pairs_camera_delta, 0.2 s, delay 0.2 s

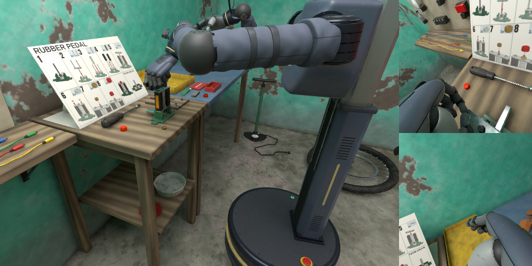R -9 -475 1086, -76 65 -5, -47 -49 73, 96, tips 15 -12 123, 21 106 124, 4 106 125, -13 107 122, -28 104 102. L -154 -155 840, -7 80 60, 80 -31 51, 0, tips 18 -40 104, 19 -54 107, 7 -45 67, -10 -41 60, -21 -41 54. Base. Camera 1190, 3 -88 -48

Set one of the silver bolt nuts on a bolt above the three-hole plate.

R: position x=+0 y=+0 z=+0 | L: position x=+1 y=+1 z=+1 rotation rx=-0.1 ry=+0.1 rz=+0.0 grip=+8 thumb thumb_x=+0 thumb_y=+10 thumb_z=+4 index index_x=-1 index_y=-7 index_z=+0 middle middle_x=-1 middle_y=+1 middle_z=+5 ring ring_x=+0 ring_y=+1 ring_z=+6 little little_x=+0 little_y=+1 little_z=+5 | base forward=+0 left=+0 turn_left=+0.0
